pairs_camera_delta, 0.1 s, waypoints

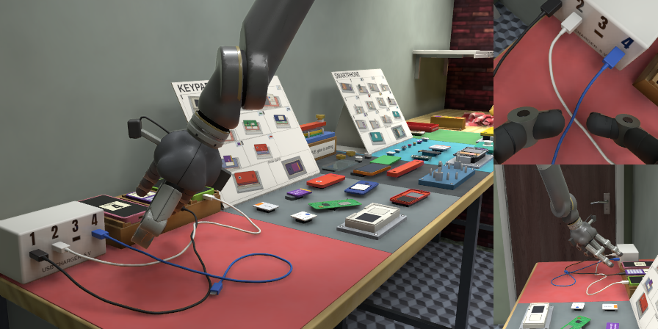R -158 104 778, -54 81 21, -4 -27 96, 20, tips 0 -23 158, 30 125 157, 0 20 160, -30 123 159. Camera 1161, 1 -98 -22

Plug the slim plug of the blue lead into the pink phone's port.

position x=+21 y=+2 z=-10 rotation rx=+0.2 ry=-25.2 rz=-4.3 grip=+1 thumb thumb_x=+0 thumb_y=+0 thumb_z=+0 index index_x=+0 index_y=+1 index_z=+0 middle middle_x=+0 middle_y=+0 middle_z=+0 ring ring_x=+0 ring_y=+3 ring_z=-3
